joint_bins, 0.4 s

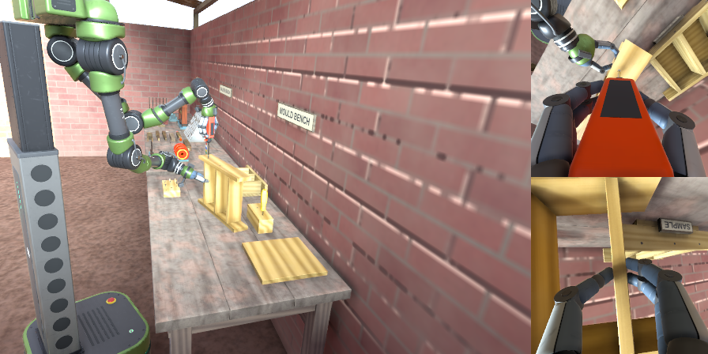R joints -38 9 70 -69 -80 -11, 605 -36 151, 87 -2 -49, 3 100 1, 12, tips 0 -14 143, 12 15 147, -12 14 146. L joints -30 35 91 -28 -95 -144, 620 -38 394, 1 -1 -100, 96 27 1, 35, tips 0 26 144, 12 -27 146, -12 -26 146. Torso joints 748. Base. Camera -315 -1448 745, 66 69 -31, 74 -67 8

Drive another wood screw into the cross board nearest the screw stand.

120 128 131 130 107 131 40 128 115 132 128 144 133 128 143 133 136 141 133 132 116 116 41 128 128 128 128 128 128 128 128 128 129 128 128 128
